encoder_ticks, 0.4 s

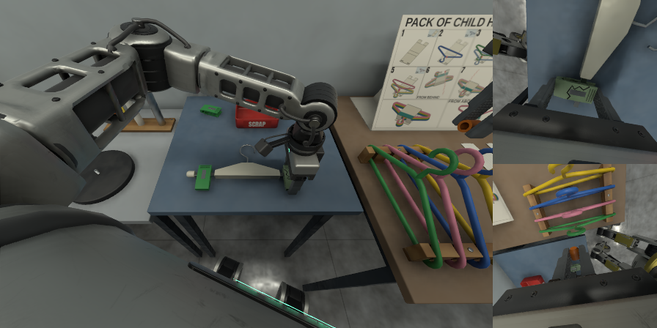R joints 110 47 -87 103 -72 104 126, 414 -201 1030, 0 0 -100, -93 -37 0, 17. L joints 88 18 -99 103 -94 81 17, 381 14 813, 0 0 -100, 93 37 0, 69. Torso joints 332. Base. Head 22 53. Camera 109 28 1196, 56 22 -80, 37 -93 0
3304,2585,1060,3220,1228,3235,3487,17,3045,2253,918,3218,974,2968,2241,69,332,0,0,2048,2296,2650

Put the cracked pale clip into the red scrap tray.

3304,2586,1060,3220,1228,3235,3486,0,3043,2226,921,3188,978,2970,2236,63,332,0,0,2048,2295,2649
